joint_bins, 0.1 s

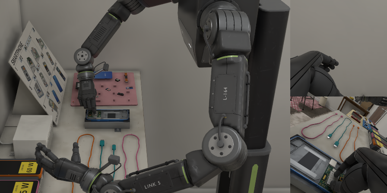R joints 56 55 -102 78 132 -43 -90, 397 -252 48, -17 5 -98, 12 99 3, 2, tips 12 28 104, 13 49 104, 6 37 58, -8 34 52, -18 33 47. L joints 6 49 -31 78 19 47 114, 511 270 249, 30 -94 17, -91 -34 -23, 81, tips 13 10 103, 18 -89 104, 3 -89 105, -11 -90 102, -24 -88 86. Torso joints 879. Base. Camera 450 1328 971, -13 -87 -48, -99 14 3

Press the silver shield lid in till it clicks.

129 131 128 133 125 132 129 0 128 128 128 128 128 128 128 128 128 128 128 128 128 128 128 128 128 128 128 128 128 128 255 128 128 128 128 128 128 128 128 128 128 128 128 128 128 128 128 128 128 128
